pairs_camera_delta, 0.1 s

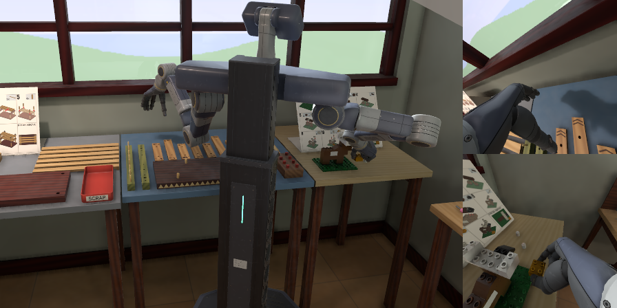R 534 10 1881, -15 53 83, 98 -5 21, 15, tips 15 26 124, 15 67 125, 6 45 62, -10 43 56, -22 42 50. L -341 -200 2062, -3 92 39, 68 30 -66, 96, tips 15 12 123, 21 -106 124, 4 -106 125, -13 -107 122, -28 -104 102. Base. Camera 804, 3 -92 -39

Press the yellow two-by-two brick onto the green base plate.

R: position x=-5 y=+9 z=+29 rotation rx=-0.1 ry=+1.0 rz=-0.3 grip=-15 thumb thumb_x=+2 thumb_y=+23 thumb_z=-7 index index_x=+4 index_y=-23 index_z=-8 middle middle_x=+0 middle_y=+0 middle_z=+0 ring ring_x=+0 ring_y=+0 ring_z=+0 little little_x=+0 little_y=+0 little_z=+0 | L: position x=+0 y=+0 z=+0 | base forward=+0 left=+0 turn_left=+0.0
